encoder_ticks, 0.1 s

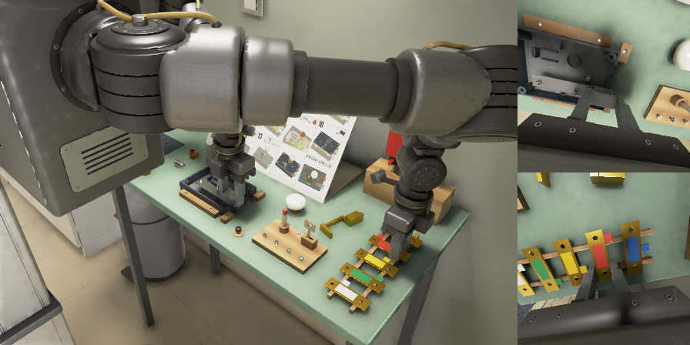R joints 88 50 -125 91 -54 -2 -139, 486 -430 24, 0 0 -100, 100 0 0, 25. L joints 84 -15 -117 94 -65 -7 19, 364 -68 43, 0 0 -100, 1 -100 0, 40. Torso joints 812. Base. Camera -173 -649 659, 60 56 -57, 68 -74 0
3045,2621,630,3088,1438,2023,464,25,3008,1875,719,3120,1308,1967,2270,40,812,0,0,2048

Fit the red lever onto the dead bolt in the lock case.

3046,2622,630,3089,1437,2023,464,0,3007,1874,717,3119,1308,1966,2269,30,812,0,0,2048
